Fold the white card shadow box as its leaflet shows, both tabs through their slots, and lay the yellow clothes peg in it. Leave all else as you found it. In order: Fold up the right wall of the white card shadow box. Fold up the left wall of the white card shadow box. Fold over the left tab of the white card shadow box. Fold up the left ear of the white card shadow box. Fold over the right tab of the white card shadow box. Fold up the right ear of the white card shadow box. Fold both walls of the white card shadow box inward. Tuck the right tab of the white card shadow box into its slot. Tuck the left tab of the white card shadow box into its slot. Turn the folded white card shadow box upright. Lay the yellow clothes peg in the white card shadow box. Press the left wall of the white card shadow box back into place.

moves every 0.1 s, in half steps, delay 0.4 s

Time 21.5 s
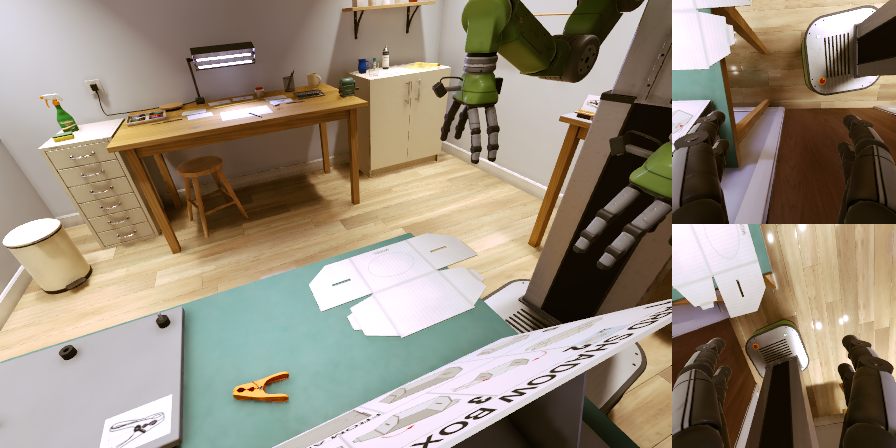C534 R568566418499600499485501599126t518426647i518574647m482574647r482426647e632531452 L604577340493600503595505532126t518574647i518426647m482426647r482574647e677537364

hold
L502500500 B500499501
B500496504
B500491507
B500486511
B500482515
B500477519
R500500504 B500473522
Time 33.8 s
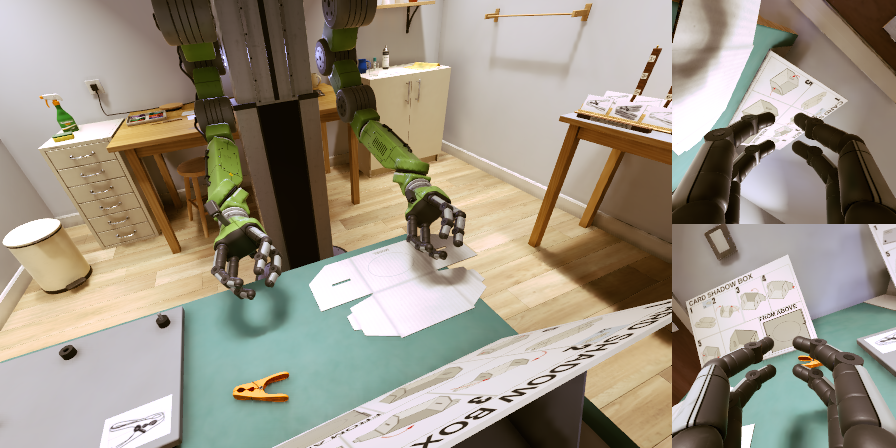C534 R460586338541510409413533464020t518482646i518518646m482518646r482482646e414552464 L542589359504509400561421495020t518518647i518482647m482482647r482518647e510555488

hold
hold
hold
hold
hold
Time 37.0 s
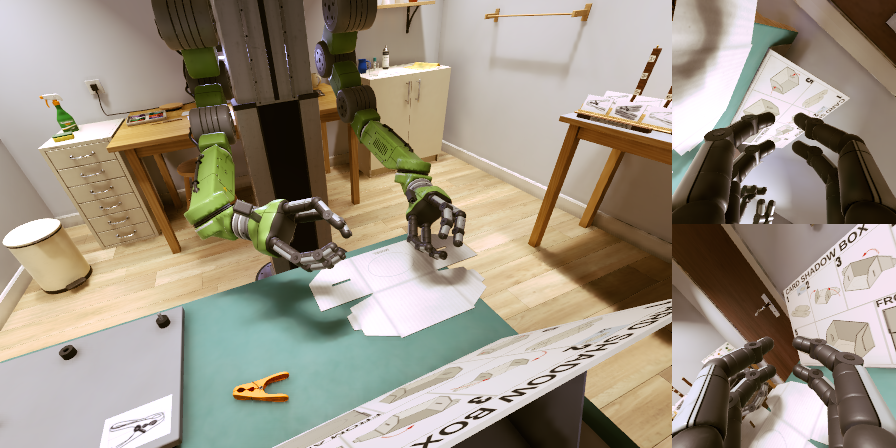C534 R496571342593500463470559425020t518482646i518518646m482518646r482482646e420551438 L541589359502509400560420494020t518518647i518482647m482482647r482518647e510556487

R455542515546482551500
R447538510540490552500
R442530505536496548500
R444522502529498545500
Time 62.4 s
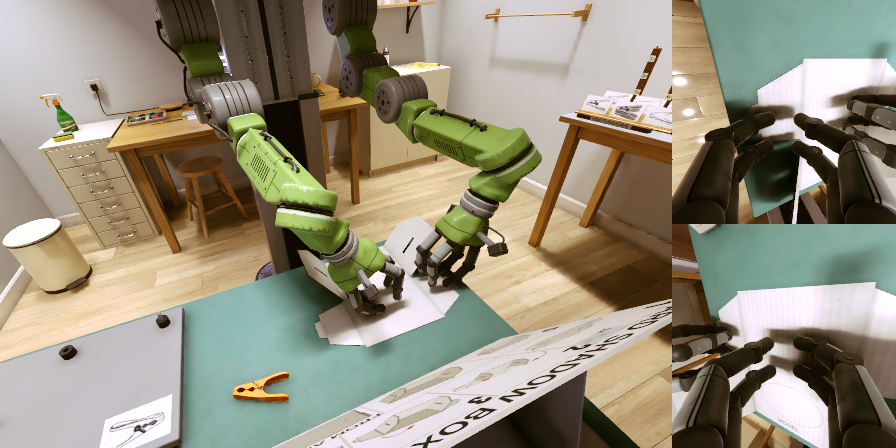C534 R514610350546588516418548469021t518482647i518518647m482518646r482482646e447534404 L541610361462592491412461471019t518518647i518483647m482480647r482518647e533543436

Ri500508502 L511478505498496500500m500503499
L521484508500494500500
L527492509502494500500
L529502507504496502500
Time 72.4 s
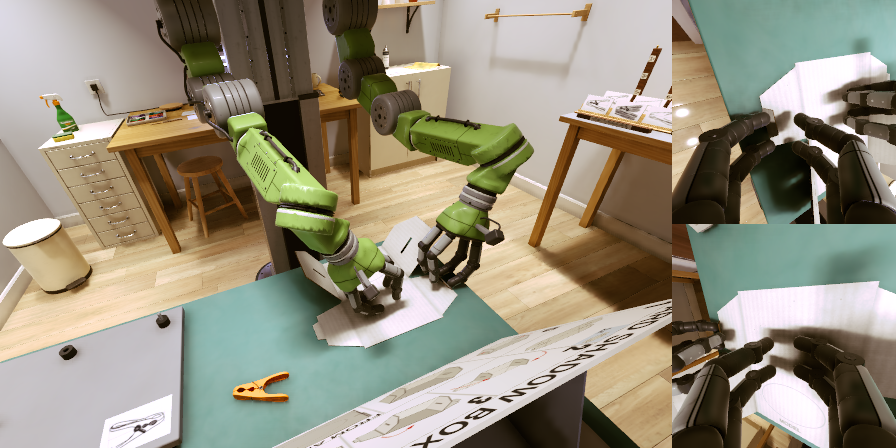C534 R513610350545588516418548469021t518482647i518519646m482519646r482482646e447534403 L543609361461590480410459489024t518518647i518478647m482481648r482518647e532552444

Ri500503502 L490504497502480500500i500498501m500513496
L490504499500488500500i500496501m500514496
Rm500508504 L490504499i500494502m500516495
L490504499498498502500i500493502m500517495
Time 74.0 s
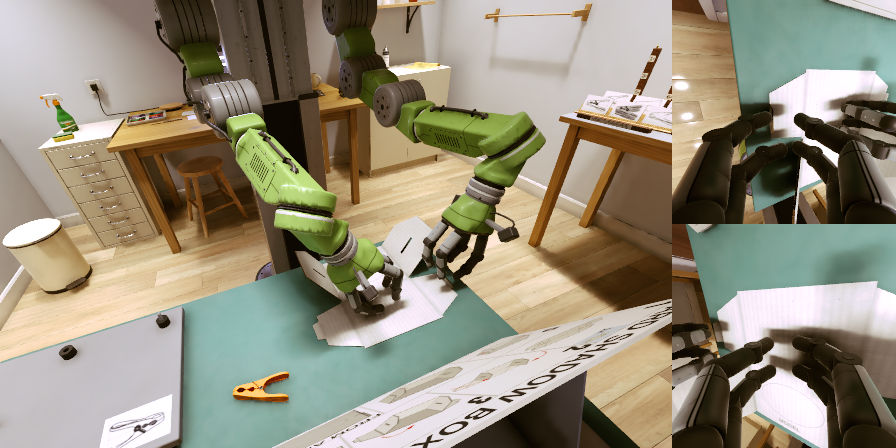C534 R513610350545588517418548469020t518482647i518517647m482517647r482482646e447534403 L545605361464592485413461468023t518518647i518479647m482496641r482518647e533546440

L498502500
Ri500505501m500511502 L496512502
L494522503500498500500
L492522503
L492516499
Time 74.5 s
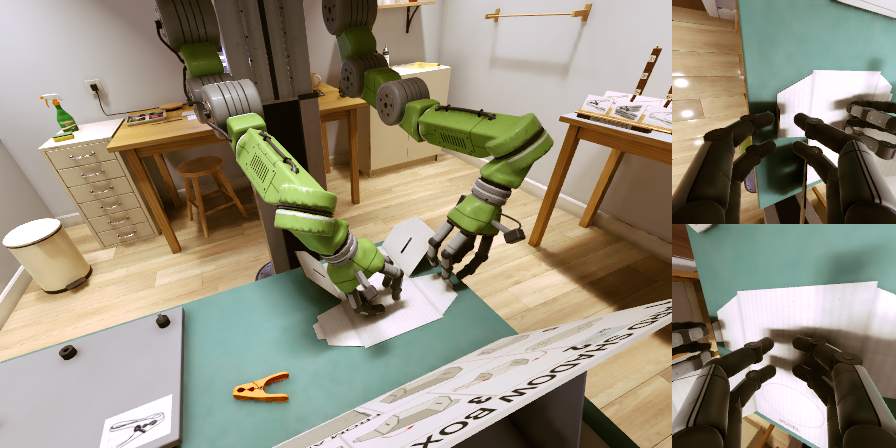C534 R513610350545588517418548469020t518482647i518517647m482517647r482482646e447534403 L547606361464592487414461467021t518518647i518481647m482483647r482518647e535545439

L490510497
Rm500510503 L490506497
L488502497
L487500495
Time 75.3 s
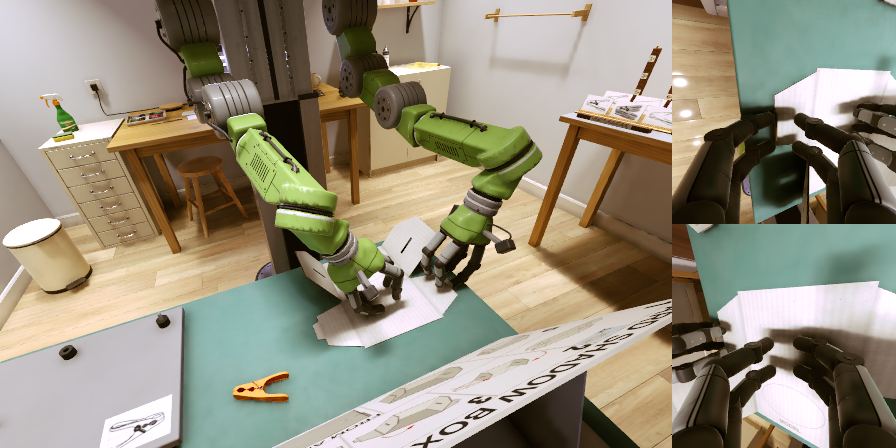C534 R513610350545588516418548469020t518482647i518518646m482518646r482482646e447534403 L544610361464592486414462467020t518518647i518482647m482483647r482518647e533547439

L496496500497500510500i500504499
L498492500495500513500i500505499m500505499
Ri500504502 L498488500492500517500i500506498m500506498
L498484500491500523500i500507498m500507498
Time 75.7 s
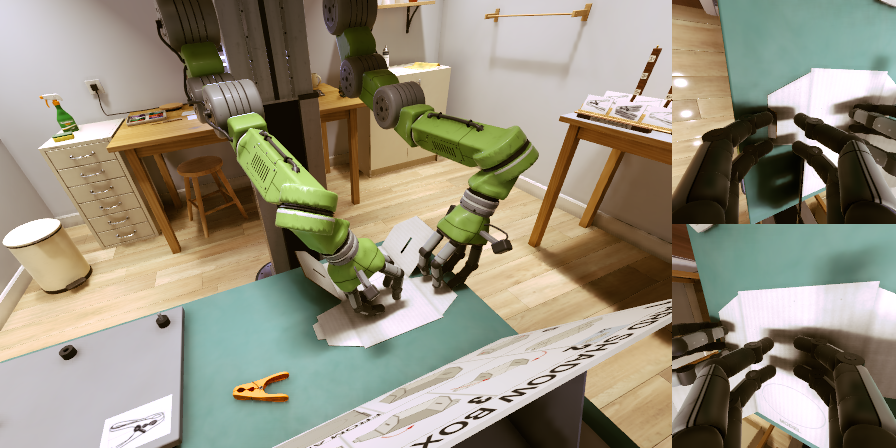C534 R513610350545588516418548469021t518482647i518518646m482519646r482482646e447534403 L543610360464592486414462467023t518518647i518479647m482479647r482518647e533547439

L498482500491500525500i500508498
Rm500509503 L494482499491500525500i500509498m500508498
Ri500503501 L490480497491500523500i500509498m500508498
L485480496491500525500i500509498m500509498
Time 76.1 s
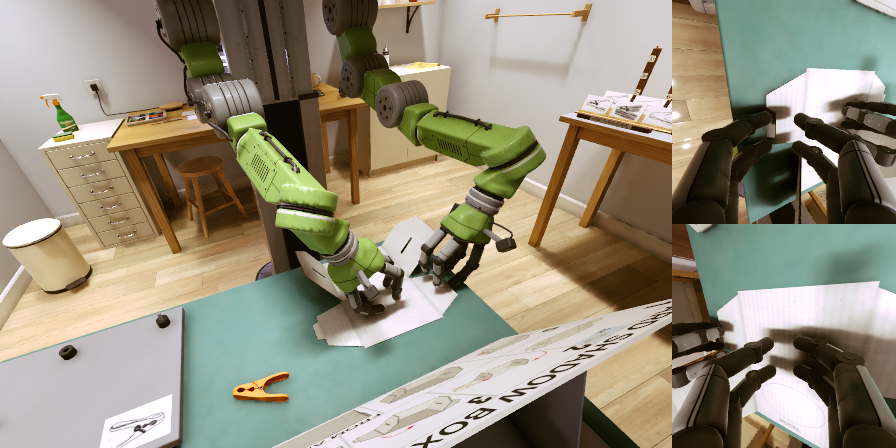C534 R513610350545588517418548469021t518482647i518518646m482518647r482482646e447533403 L543608360457589483417454468024t518518647i518478648m482478648r482518647e535546439

L479480492493500523500i500509498
L475482491492500521500
L469484489494500517500m500502500
L469486489495500513500i500499501m500498501
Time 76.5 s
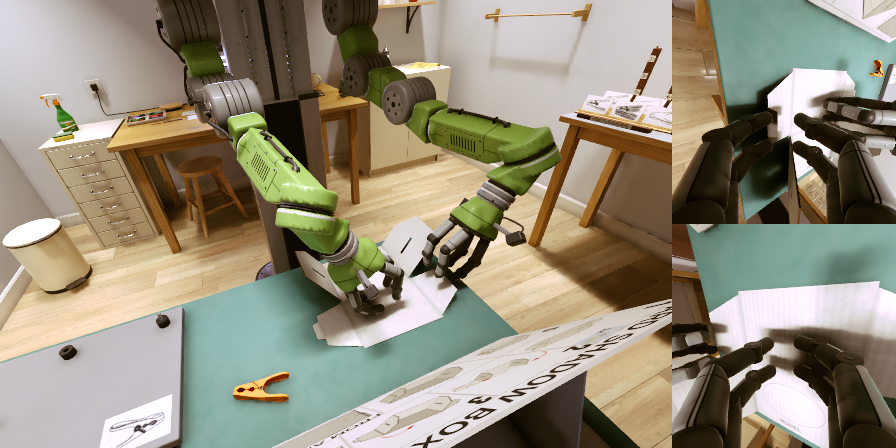C534 R513610350545588516418548469021t518482647i518519647m482519647r482482646e447533403 L543604360444580478426439471022t518518647i518480647m482480647r482518647e539544440

Ri500503501m500509503 L467488490i500496502m500496502
L465492490498500504500i500495502m500495502
L466498488499500506500i500494502m500494502e489508495
L471502489497500508500i500494501m500494501e493508493
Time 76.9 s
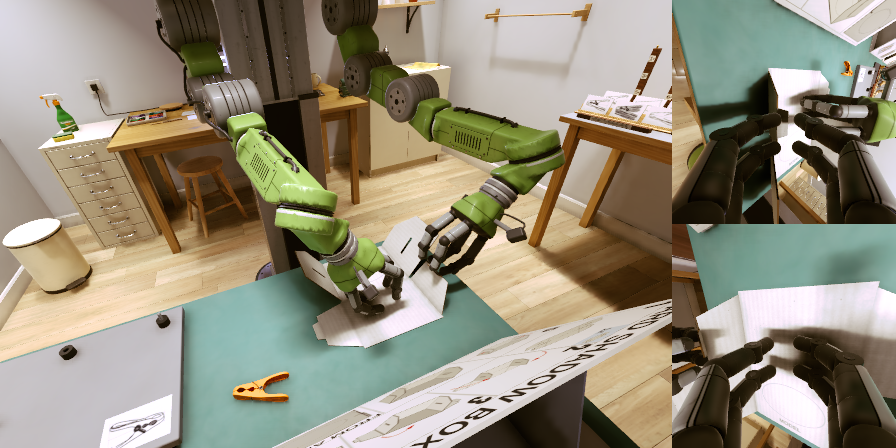C534 R513610350545588516418548469020t518482647i518518647m482518647r482482646e447534403 L539599359433570474435428475012t518518647i518490644m482489644r482518647e540543440

Re500508500 L475506491497500508500i500494501m500494501e495508494
Rm500510503 L479508494497500508500i500494501m500494501e497504494
L485508496497500508500i500494501e502504496
Li500496501m500499500e502502496
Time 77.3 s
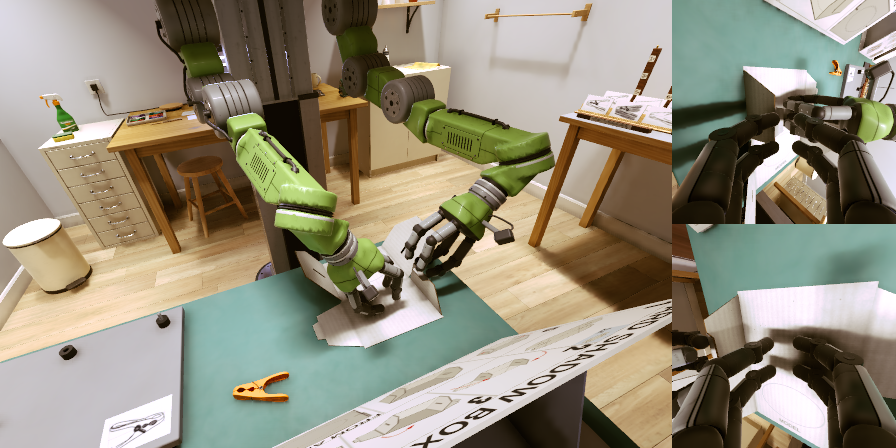C534 R513610350545588517418548469020t518482647i518518647m482518647r482482646e447534403 L532597356430567473438425476015t518518647i518487646m482487646r482518647e538544439

L498490500500500500500i500497501m500501500
L502478502503500494500
L504474504505500487500i500500501
R497512506i500504501 L506474503506500483500i500501500
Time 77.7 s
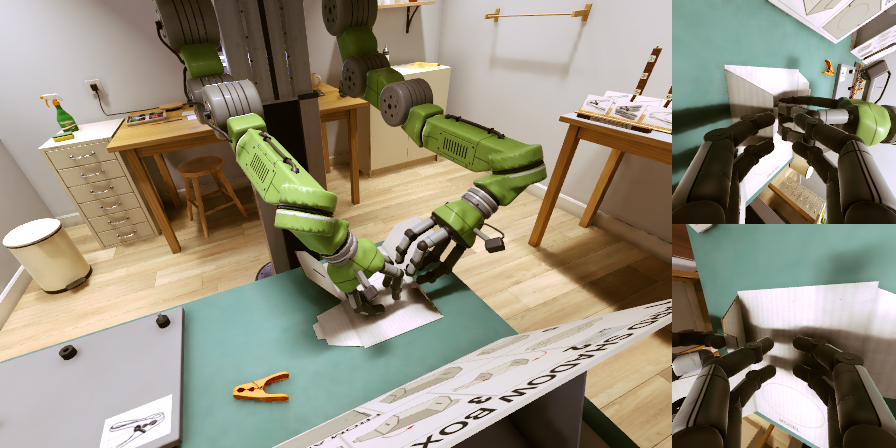C534 R513610350545588517418548469020t518482647i518518647m482518647r482482646e447534403 L527598354427562472443421478020t518518647i518481646m482481646r482518647e537545439

R486494498 L498480500506500483500i500502500
R468474487 L489486495506500483500i500502499
R451466477500506500500i500501500m500509502 L477496493508500481500i500502499
R437470473498512502500i500498499m500498499 L467504492509500477500
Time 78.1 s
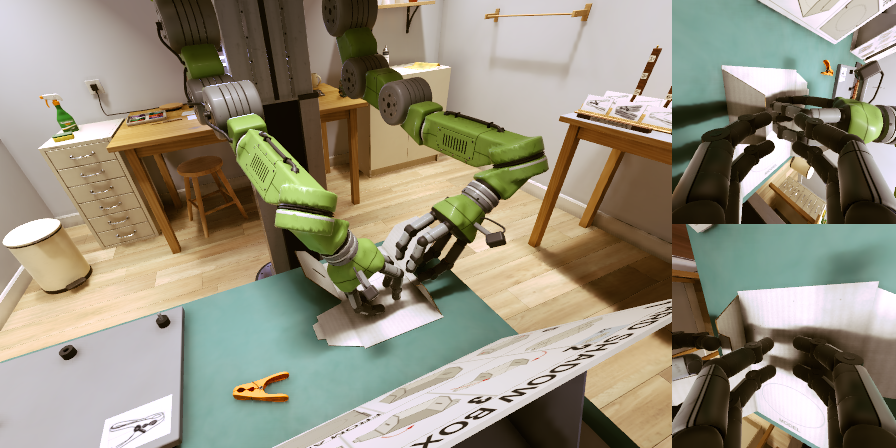C534 R513610350545588517418548469020t518482647i518518647m482518647r482482646e447534403 L528595354429565472439424476023t518518647i518479647m482482646r482518647e536544439

R427484474499516506500i500497499m500493497 L459518491509502477500i500501500
R425492474499520506500m500492497 L456532489508502479500
R425498474499522508500 L464546488506500481500
R425500474499520508500 L475554493504500483500
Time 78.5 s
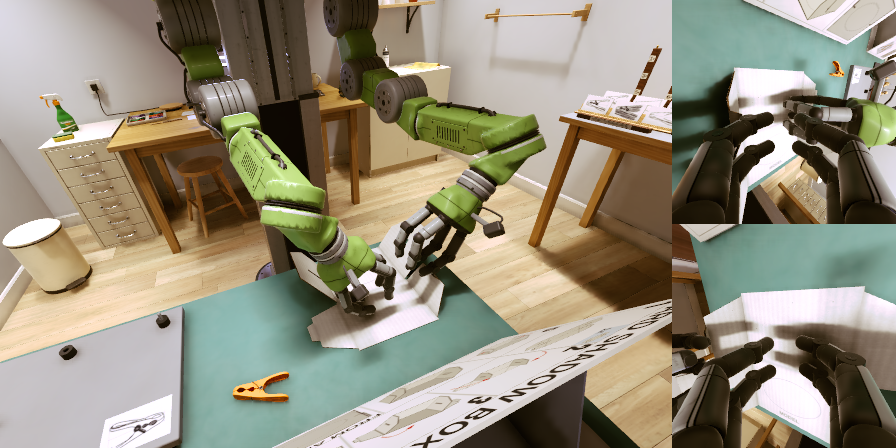C534 R508606347545588516417548470023t518482647i518521647m482527649r482482646e444533404 L527593353438575476431434472021t518518647i518481647m482482646r482518647e533543439

R435506479493516507500 L488552497503500490500
R450516486487510506500m500499500 L496546500501498494500
R473520495484504504500 L500536504
R492518501484498502500 L502526504
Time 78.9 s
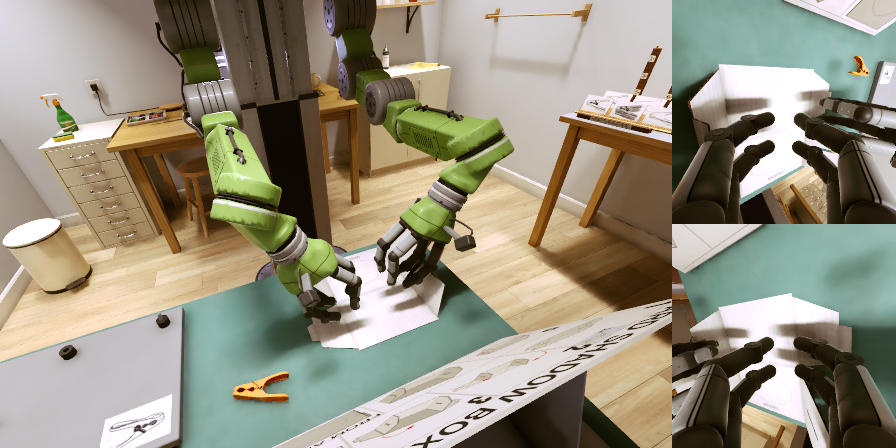C534 R492604341543590509412544482021t518482647i518518647m482519646r482482646e437533406 L519600351450585482421447469020t518518647i518482647m482482646r482518647e526544436

R500512502 L502514504
hold
R500502500 L498510502i500496502m500496502
Li500494502
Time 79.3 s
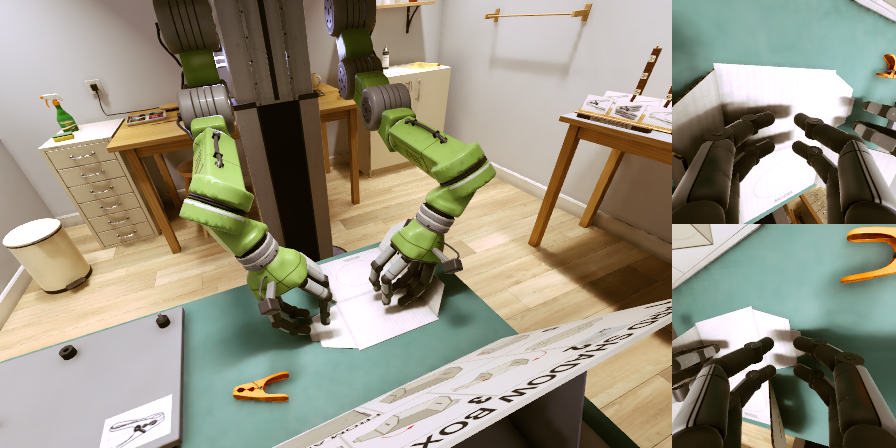C534 R482607336540591499409540486021t518482647i518518647m482518646r482482646e432536410 L517610350455588483418452468020t518518647i518482646m482482646r482518647e524546435

Li500493502m500494503
R500508500498504500500 Li500492503m500493503
R500514500496508500500e499520510 Li500491503m500492503e500500498
R502512502496514500500e498528516 Li500491503m500492503e500498498
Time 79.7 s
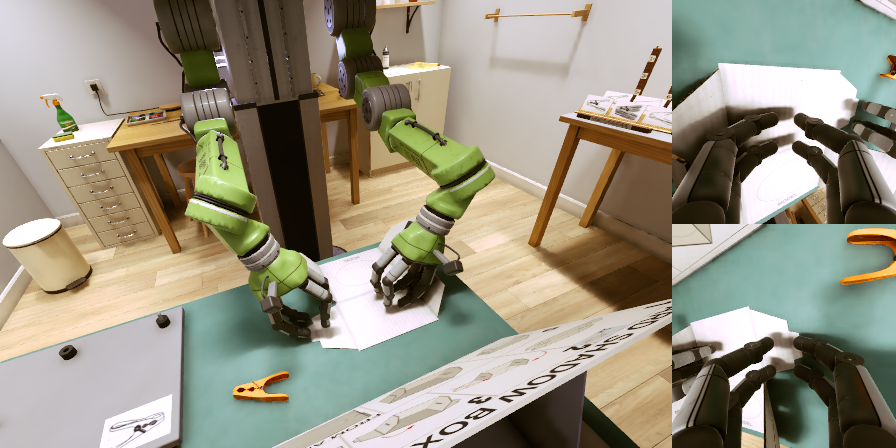C534 R482608337540591496409539483021t518482647i518518646m482518646r482482646e432538411 L518611350455588482418452468016t518518647i518486645m482486645r482518647e525546435

R506504501498518498500e498528520 Li500490503m500491503e500498498
R506502501498520498500 Li500490503m500491504
R504502502500520500500m500501501 Li500489503m500491504
R504500500506520499500 Li500489503m500490504
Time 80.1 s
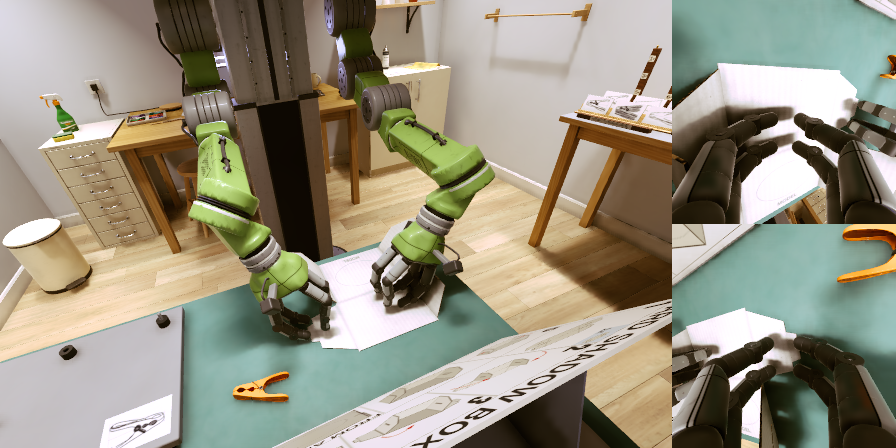C534 R481610336540591492409539486021t518482647i518518646m482518646r482482646e431539412 L518610350456588482418452468016t518518647i518486645m482485645r482518647e524546435

R502498498512520497500 Li500489503
R500498498517520494500 Lm500490503
R498498496523518493500 Li500489503
R499498494531512492500m500497499 Lm500489503
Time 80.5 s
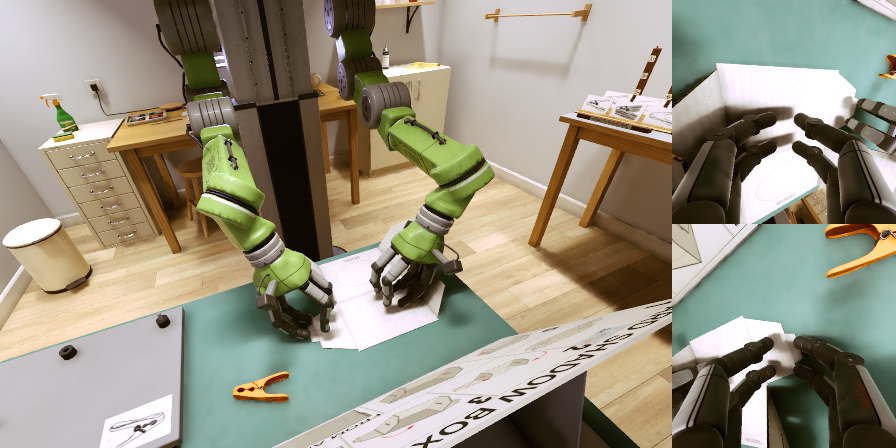C534 R482610336538591486408539499021t518482647i518518646m482518646r482482646e431543416 L518610350456588482418452468018t518518647i518484646m482484646r482518647e524545435

R501496494535508492500m500496499 Li500488503
R499496492537504490500m500494499 Lm500489503
R499498494535502490500 Li500488503
R500498496523502493500m500493498 Li500488503m500488503
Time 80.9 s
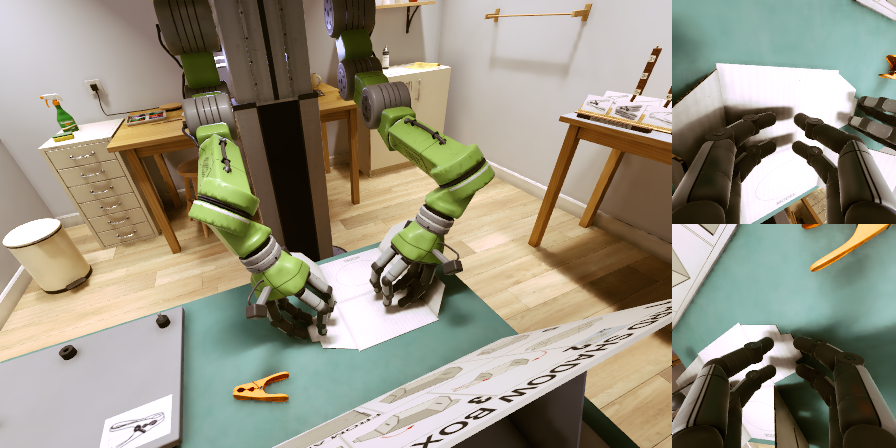C534 R482610336540591494410541517021t518482647i518518646m482521648r482482646e431541412 L518610350456588482418452468018t518518647i518484646m482484646r482518647e524545435

Rm500493498
Rm500492497 Li500488503
Li500488503
Rm500493498 Li500488503m500488503
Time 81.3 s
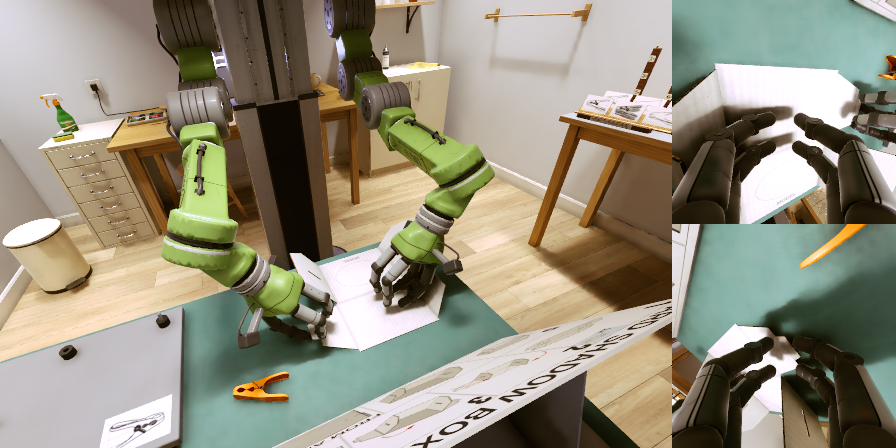C534 R482609335546587516413541530020t518482647i518518646m482521648r482482646e433535398 L518610350456588482418452468019t518518647i518483646m482483646r482518647e524545435

Rm500493498
R504500500500498500500 Li500488503
R506500501502486500500m500493498e508508483 Lm500488503e502502500
R510500503504472500500m500493498 Li500488503
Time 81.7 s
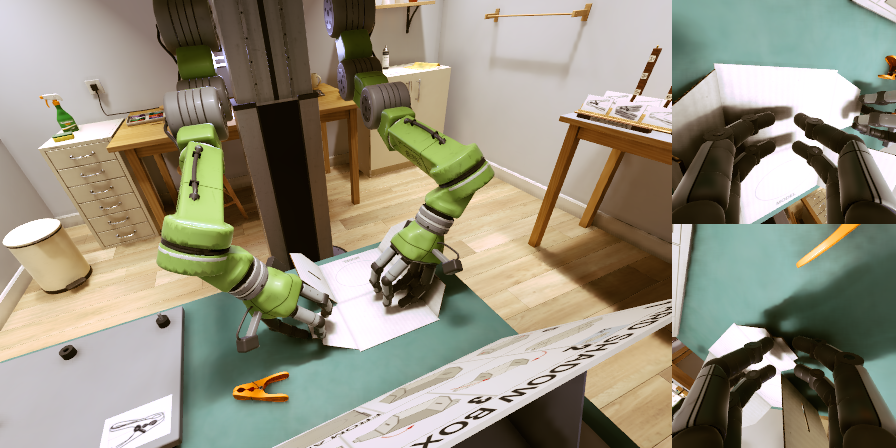C534 R481609335547587518414540531020t518482647i518518646m482519647r482482646e433534395 L518610350456588482418452468020t518518647i518482646m482483646r482518647e524545435

R510500503502470500500m500493498 Lm500488503
R508500503500474500500 Li500488503
R509502505498478500500
R509502505498478500500 Lm500487503
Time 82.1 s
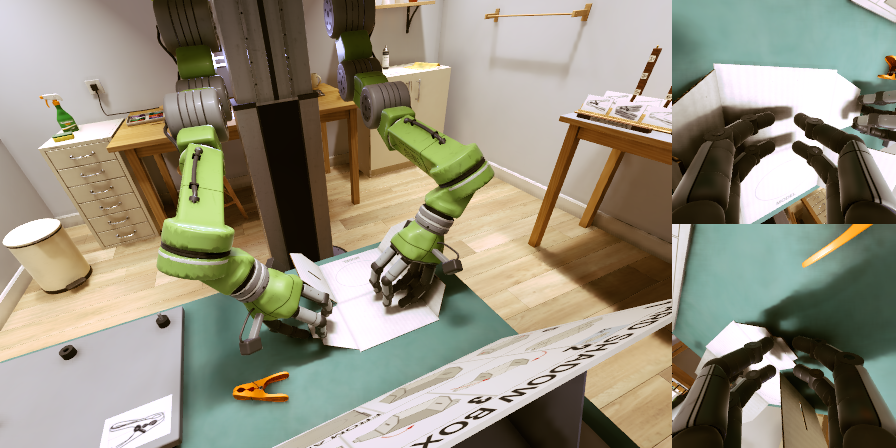C534 R482609335545586522412540525020t518482647i518517646m482518646r482482646e433534394 L518610350456588482418452468020t518518647i518482646m482482646r482518647e524545435

R509502505494476501500m500494499
R507504507486476500500i500501501
R507504509480482498500m500495499
R505506509475490497500m500496499
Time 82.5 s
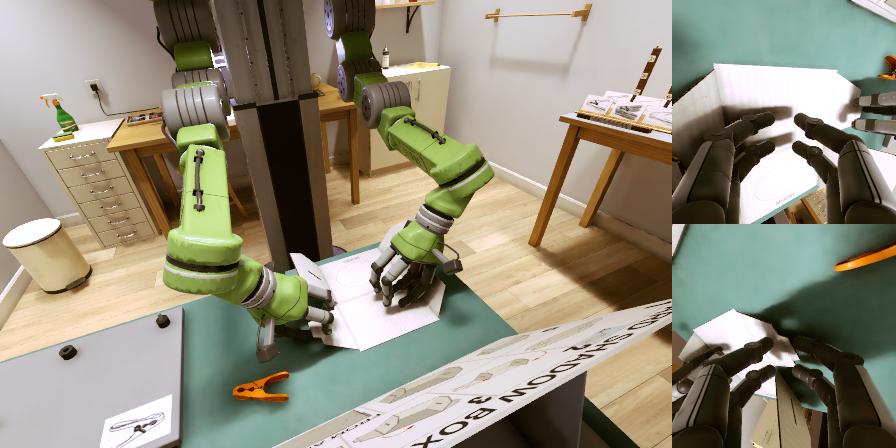C534 R483609336540586531409540508020t518482647i518518646m482517646r482482646e436532388 L518610350456588482418452468020t518518647i518482646m482482646r482518647e524545435

R505508509474496499500m500497499
R505508509472498499500i500499500
R505508509472498497500m500498500
R505508509471498493500m500498500
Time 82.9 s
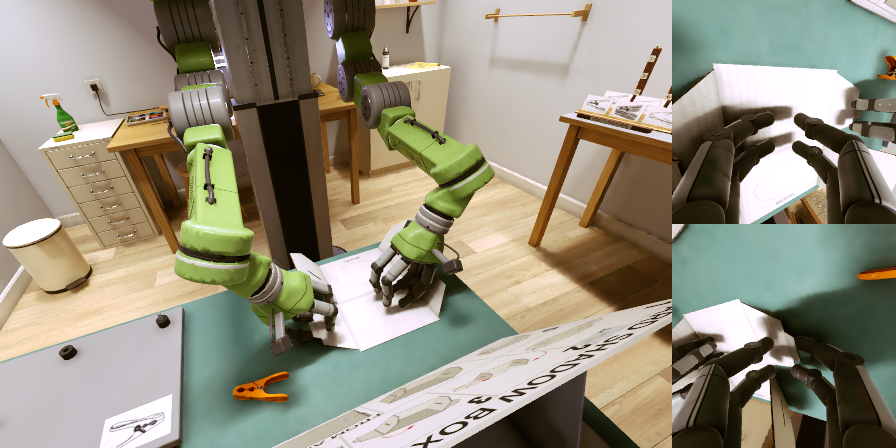C534 R483609336537589527409540491022t518482647i518519647m482516646r482482646e438533389 L518610350456588482418452468020t518518647i518481646m482482646r482518647e524545435

R505504507479492490500 Lm500488504
R505502507485484488500i500498499
R505500507487478487500m500498499 Li500489503
R505500507487474489500i500496499
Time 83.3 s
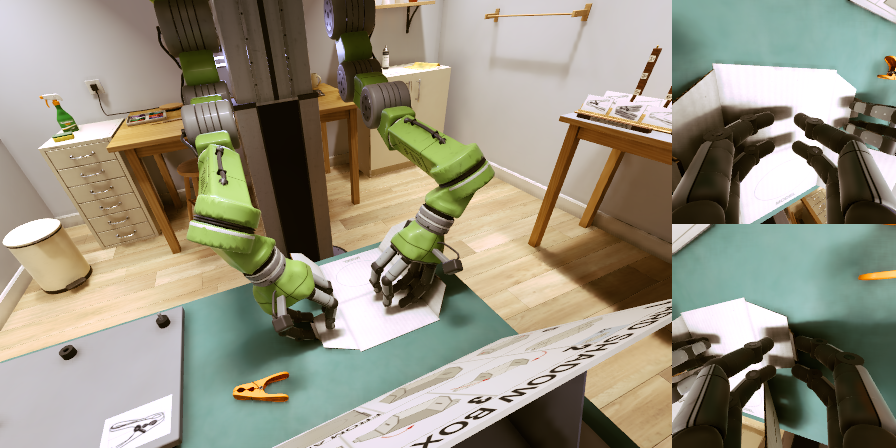C534 R483610337537592509410539481022t518482647i518519647m482516646r482482646e435542402 L518610350456588482418452468021t518518647i518481646m482482646r482518647e524545435

R505500507489470491500m500498500 Li500490503
R505500507495470494500
R507500505504472504500i500494498
R510502503511478511500m500499500 Li500490503
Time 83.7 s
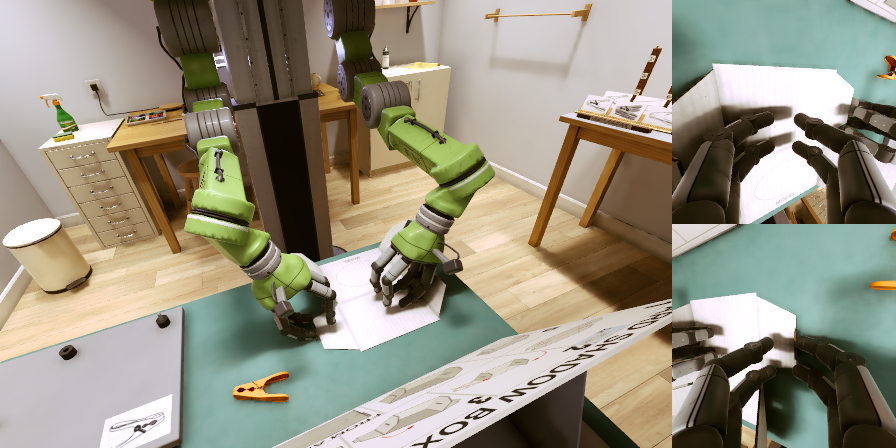C534 R483610338544590504416542466023t518482647i518521647m482517646r482482646e432547409 L518610350456588482418452468021t518518647i518481647m482482647r482518647e525545435

R512502503518488516500i500492498 Lm500489503
R514502502522500518500i500491498m500501500
R510500499516514514500m500502500
R508500499505522509500 Li500490503
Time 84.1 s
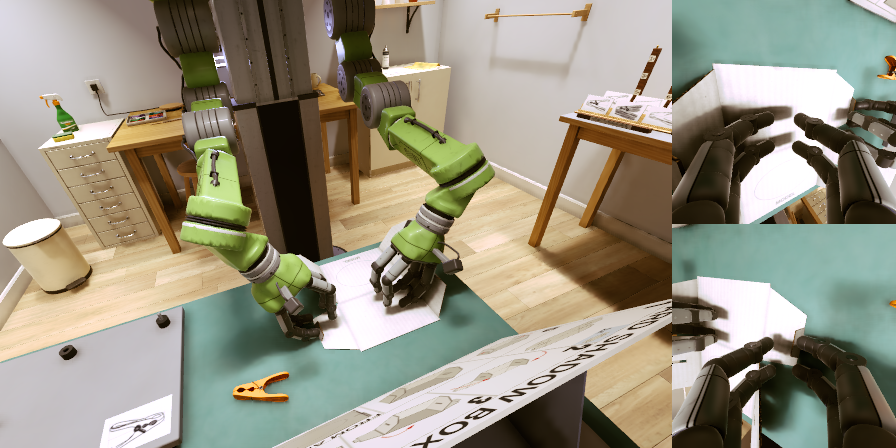C534 R484610339543590512425542449025t518482647i518522648m482516647r482482646e432546406 L518610350456588482418452468021t518518647i518481647m482482647r482518647e525545435

R504502502500518504500i500501500
R502502502498512500500
Ri500503501 Lm500488503
R500500500i500504501
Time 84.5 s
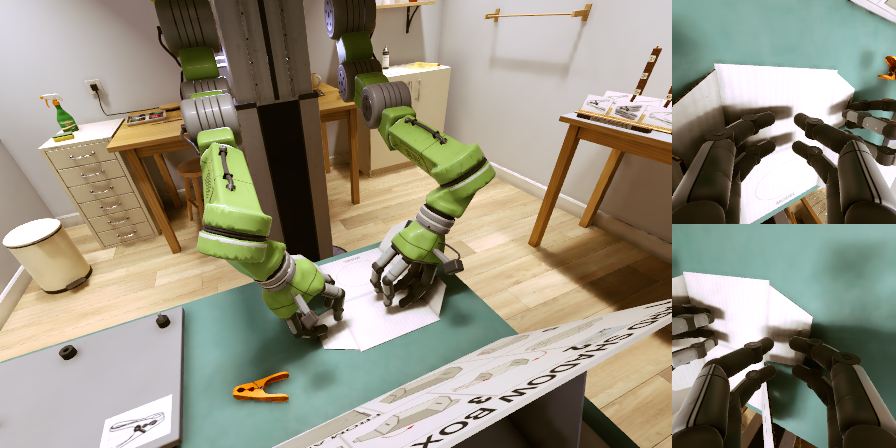C534 R486610339534592522419540458016t518482647i518513645m482517647r482482646e438538397 L518610350456588482418452468020t518518647i518482647m482483647r482518647e524545435

R500494500494502499500i500505502
R498488502489504495500i500505502 Lm500487503
R496482502492506497500i500505502 Lm500487502
R494478499498506498500
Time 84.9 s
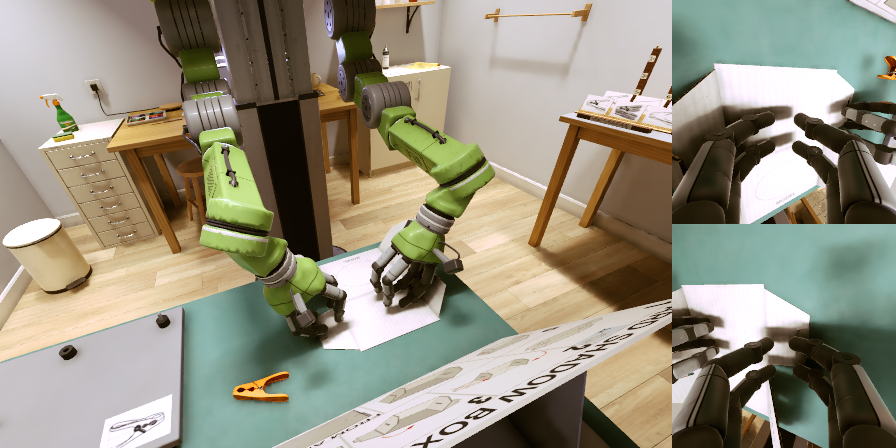C534 R486610339535592518416539463016t518482647i518513645m482518646r482482646e438539399 L518610350456588482418452468020t518518647i518482647m482483647r482518647e524545435

R485482494500506500500
R477490491502506500500i500499500
R474496487504504502500 Li500489502
R476502485506500501500i500499499
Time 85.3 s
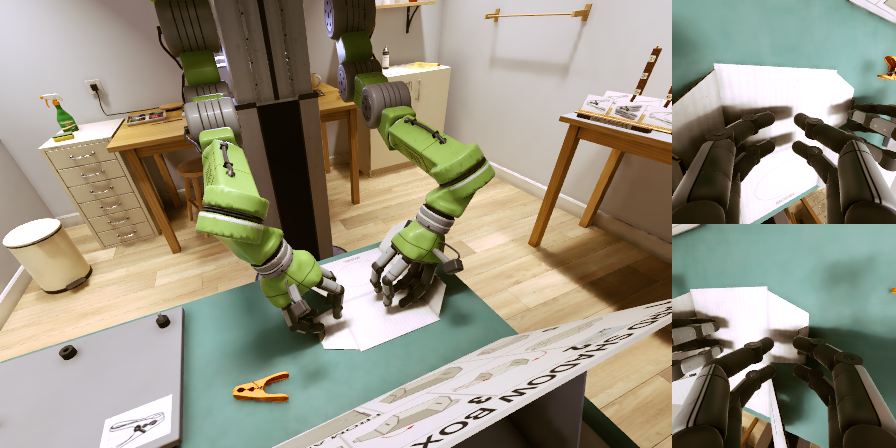C534 R486607339537592512415539464021t518482647i518518647m482518646r482482646e436541403 L518610350456588482418452468020t518518647i518482647m482482647r482518647e524545435

R485504490504500502500 Lm500488503
hold
R500500502
Li500490503
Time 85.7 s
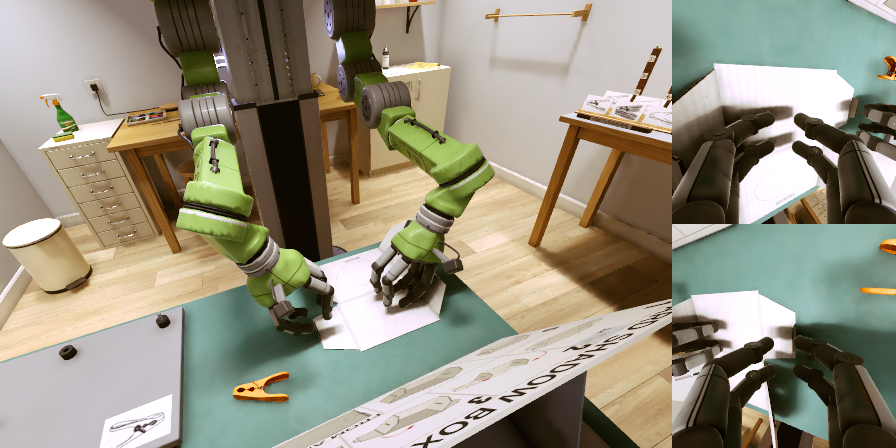C534 R481605337537592513414539468021t518482647i518518647m482518646r482482646e434539402 L518610350456588482418452468020t518518647i518482647m482481646r482518647e524545435

R502502502
R504512500500498500500 Lm500489504
R506522499
R506522501
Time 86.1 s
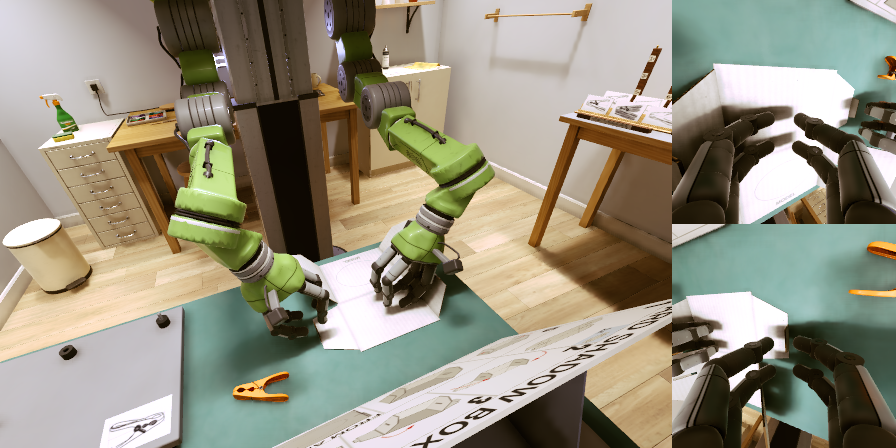C534 R480606336537592514414539468020t518482647i518518646m482518646r482482646e434538400 L518610350456588482418452468020t518518647i518482646m482481646r482518647e524545435

R508516503
R510508503
R511506505
R511502505
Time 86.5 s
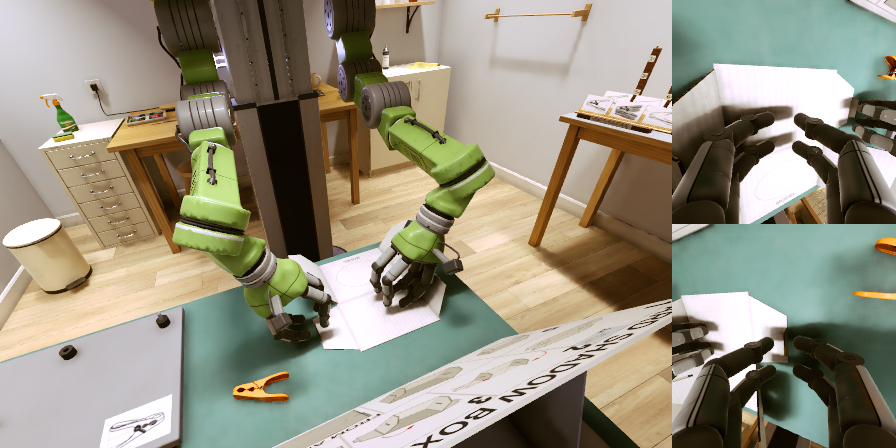C534 R480609336537592514414539468021t518482647i518518646m482518646r482482646e434539400 L518610350456588482418452468020t518518647i518482647m482482646r482518647e524545435

R511502507
R513502505
R511502505i500500501
R506500503500500498500
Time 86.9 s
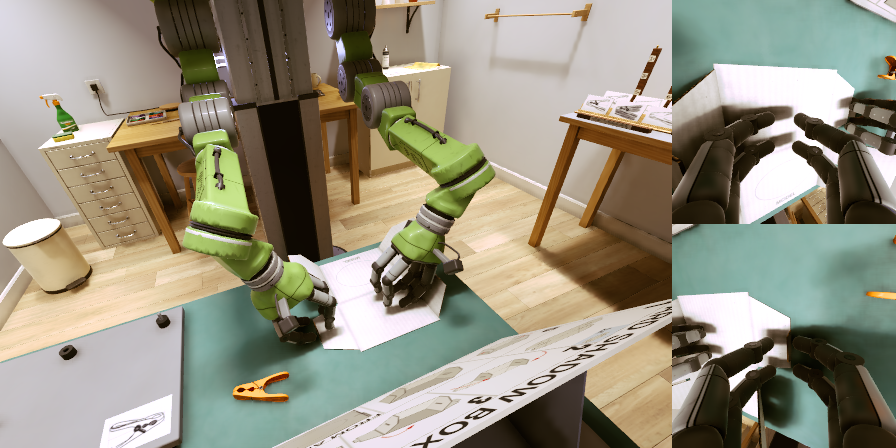C534 R482611337537592514414539467020t518482647i518518646m482518646r482482646e435540400 L518610350456588482418452468020t518518647i518482647m482482647r482518647e524545435

R504498502502500496500
R502494502503500492500
R500490500505500487500m500499500
R498488500506500483500
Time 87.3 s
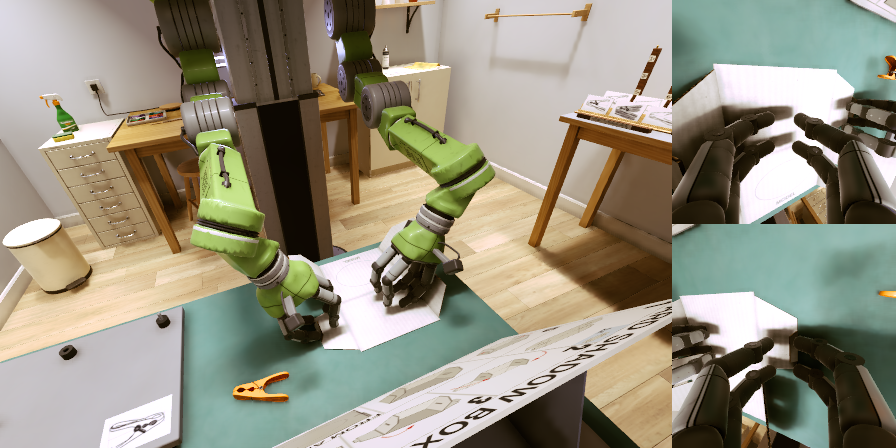C534 R484611337537592514414539467021t518482647i518519646m482518646r482482646e436540400 L518610350456588482418452468020t518518647i518482647m482482647r482518647e525545435

R498486500508500479500i500497499m500497500 Lm500489503
R500484500509500477500 Li500491502
R502480502509500477500i500496499m500496499
R506478503509500477500m500495499 Lm500490503
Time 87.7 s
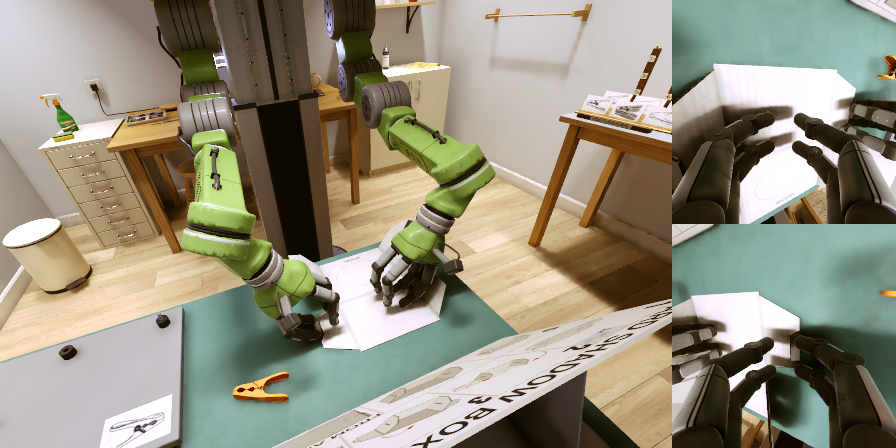C534 R484609337543589516417546468022t518482647i518520648m482520647r482482646e435540400 L518610350456588482418452468020t518518647i518482647m482482647r482518647e524545435

R511478505509500477500i500495498
R515478506508500479500i500494498m500494499
R521480510508500481500m500494499
R527482511506500483500
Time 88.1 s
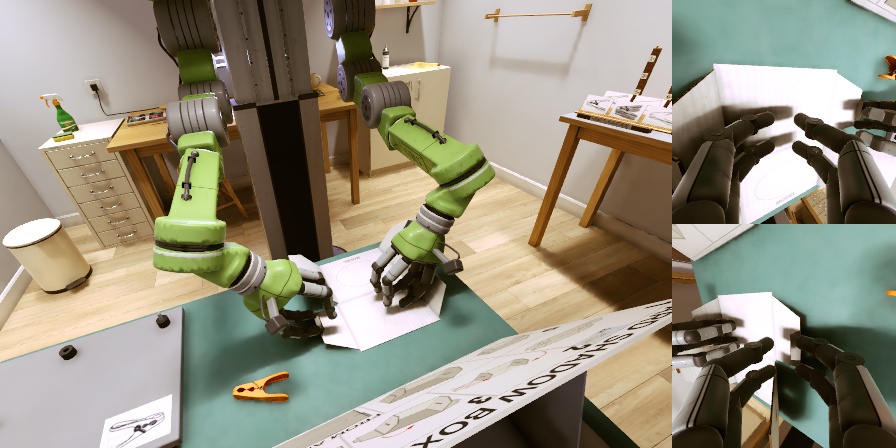C534 R484605337556580521425560472023t518482647i518521648m482521647r482482646e431539398 L518610350456588482418452468020t518518647i518482647m482482647r482518647e525545435

R532486513505500487500i500501500
R536490514i500503501m500501500
R536494516i500504501m500503501
R534500514502500496500i500505502m500504501
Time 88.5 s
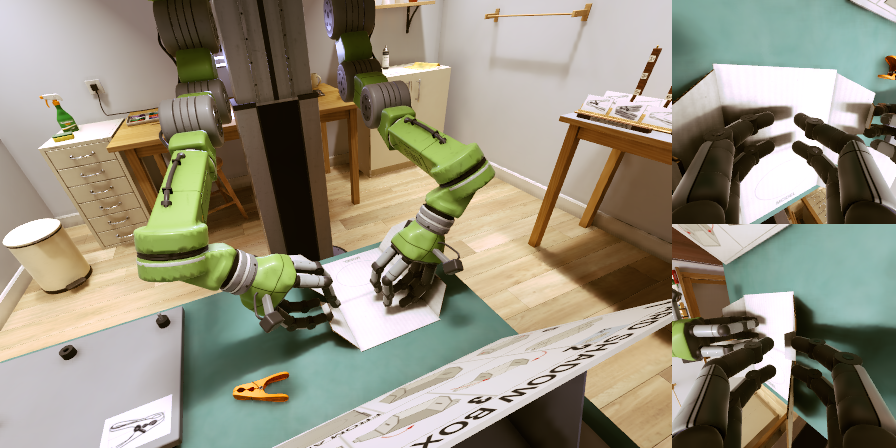C534 R487600338567570525434571475017t518482647i518515646m482515646r482482646e429537396 L518610350456588482418452468020t518518647i518482647m482482647r482518647e525545435

R532504515503500492500i500506502m500505501
R525508511505500491500i500506502m500505502
R519512510503500492500i500506502m500506502
R515510506503500492500i500503501
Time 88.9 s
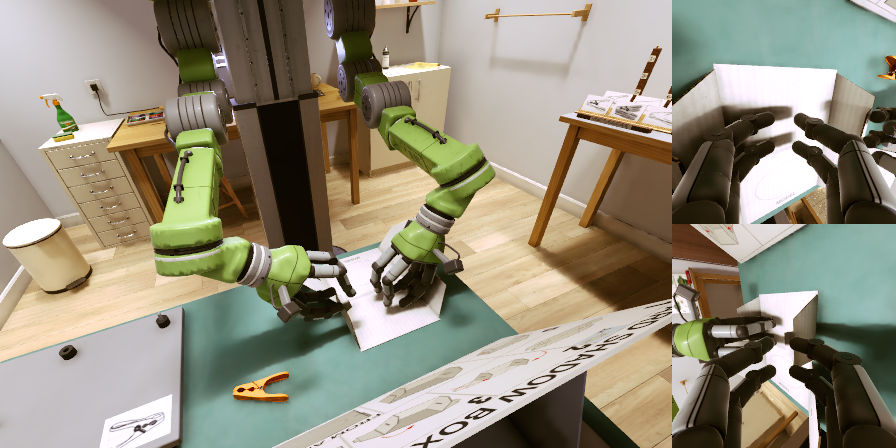C534 R494597341570567526437574476017t518482647i518514645m482514645r482482646e431537397 L518610350456588482418452468020t518518647i518482647m482482647r482518647e525545435

R508502503i500499500
R500482498499500506500
R492460497494500515500t500497500i500501499m500505500r500497500 L497512506i500492503
R486436504488500521500t500492500i500507499m500510499r500491500 L494492503
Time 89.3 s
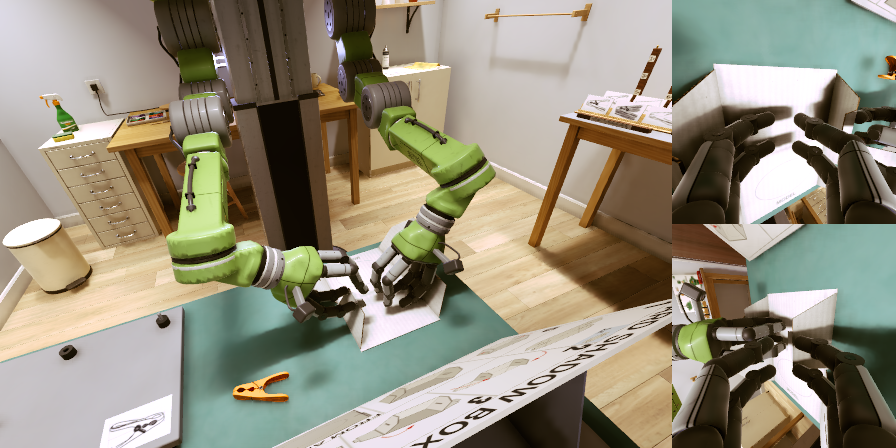C534 R499599343574562528442579478022t518482647i518520647m482518647r482482646e433538397 L518610350456588482418452468020t518518647i518482646m482482646r482518647e525545435

R483422514487502524500t500491500i500509500m500510499r500490500 L492466501500500504500t500503500i500489503m500487503r500503500
R479426527480506522500m500505499 L496432504499500506500t500508500i500484501m500483501r500508500
R476440535476508521500m500501500 L503404508495500509500t500509500i500493498m500493498r500510500
R474454539474508519500m500499500 L512396521493500509500i500500498m500501498
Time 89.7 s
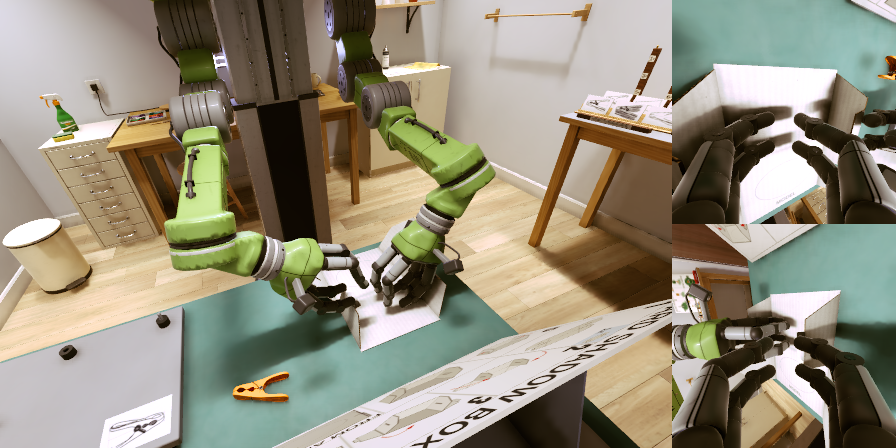C534 R498593342570566526438575476023t518480647i518520647m482522647r482481647e433537398 L518610350456588482418452468021t518518647i518481647m482481647r482518647e524545435

R474464535472508519500 L520400530493500507500t500503500i500504498m500505498r500504500
R472478533472510517500 L527416545488496497500
R469488530472510515500 L529432557484492486500m500503499
R465500528472510515500 L528452565481490476500
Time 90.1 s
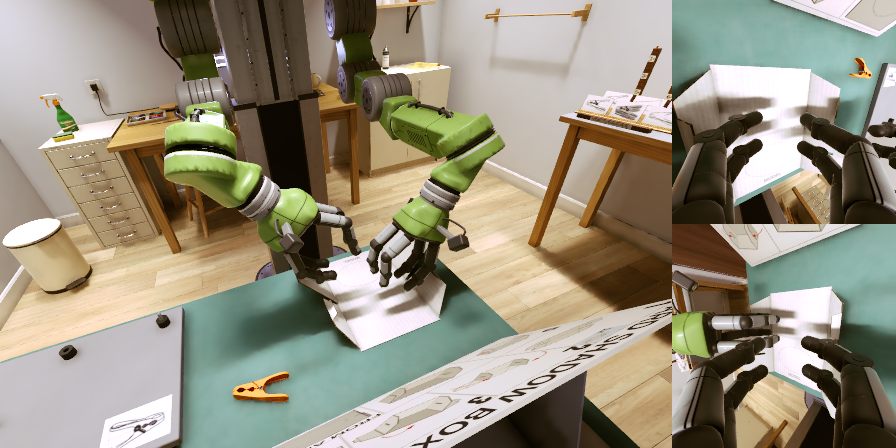C534 R493580347560580512426560469039t518472647i518527647m482529646r482472647e431532411 L517595350452586481420448469042t518526647i518468648m482467648r482526647e525541436

R463506526470510516500 L526468566481490472500m500501500
R458516523469510514500 L525488562482490470500
R456524521469510512500 L526502555482490470500
R456528519469510512500 L526516551484490470500
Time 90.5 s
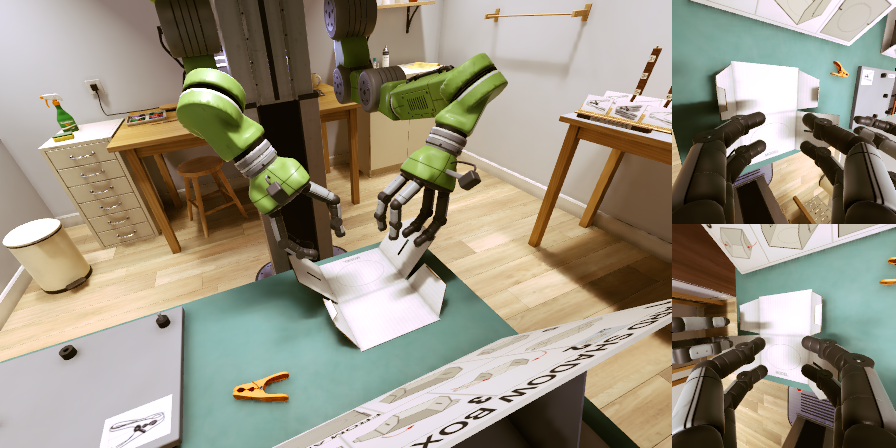C534 R487576352550586490417544464040t518472647i518528647m482528646r482472647e428538427 L523578360458586470419450471040t518528647i518471647m482471647r482528647e524539448

R458528519469510514500 L526524551484490470500
R462524516473510511500 L524528550484488468500
R469520514479508508500 L524530548484488470500
R483510508489504505500 L523528542485490474500
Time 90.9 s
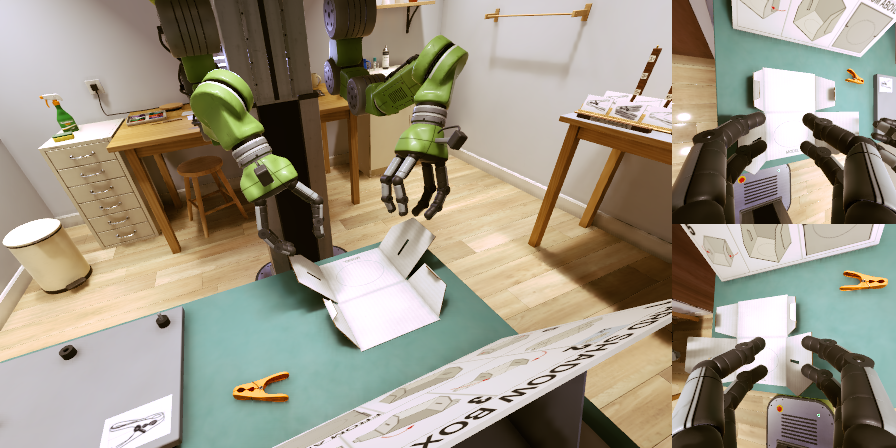C534 R478579356540585467411527463040t518472647i518528647m482528646r482472647e422547442 L529577372480587455412464470040t518528647i518471647m482472647r482528647e517545466

R492504503 L518524534487492477500
R498502500498500500500 L510514519494496487500
R500502502e507556487 Le500540500
Re508560483 Le503536490
